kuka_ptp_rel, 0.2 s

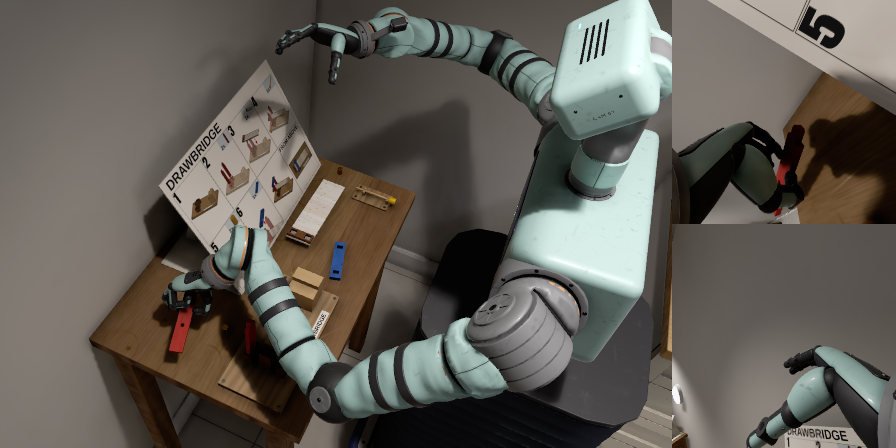R joints 48 62 -27 116 -100 20 -121, 497 -92 1251, 1 98 -18, 93 5 35, 81, tips 13 -10 103, 18 89 104, 3 90 105. L joints 40 21 -29 82 25 -108 77, 576 236 866, -4 37 -93, -95 -30 -8, 11, tips 14 -22 91, 14 -55 91, 5 -37 55. Torso joints 291. Base. Camera 169 662 1842, 19 -60 -78, -91 -40 8

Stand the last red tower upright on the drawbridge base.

R: PTP_REL {A1 0.01, A2 -0.01, A3 -0.01, A4 -0.06, A5 0.13, A6 -0.01, A7 -0.14}
L: PTP_REL {A1 -3.71, A2 0.73, A3 4.85, A4 9.15, A5 0.47, A6 -2.48, A7 3.20}
L: GRIP(7.5)
L: SET_middle({middle_x 0.0, middle_y -1.0, middle_z -1.7})
